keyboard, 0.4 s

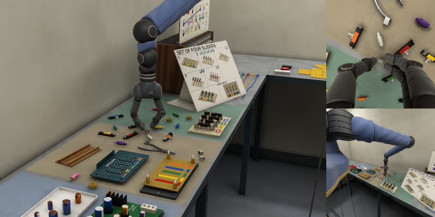R -50 575 1512, 1 100 0, -99 1 -11, 18, tips 0 -21 177, 15 20 178, -15 19 178. Base. Camera 1465, 1 32 95, 100 -2 0

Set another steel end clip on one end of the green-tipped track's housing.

> f9 q1
